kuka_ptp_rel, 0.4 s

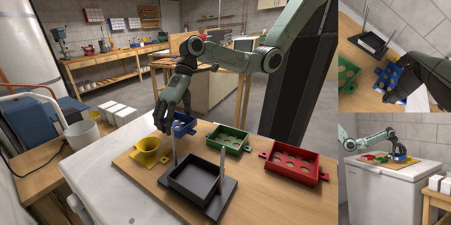R joints 41 28 83 19 -78 -30, 630 -364 80, 1 0 -100, 99 -16 1, 99, tips 20 -2 149, 27 117 151, 5 117 150, -16 116 146. Torso joints 697. Camera 1037 -111 373, -72 -51 -46, -53 84 -10

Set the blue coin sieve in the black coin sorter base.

PTP_REL {A1 -5.07, A2 5.03, A3 4.59, A4 -3.11, A5 -7.88, A6 7.20}
GRIP(84.5)
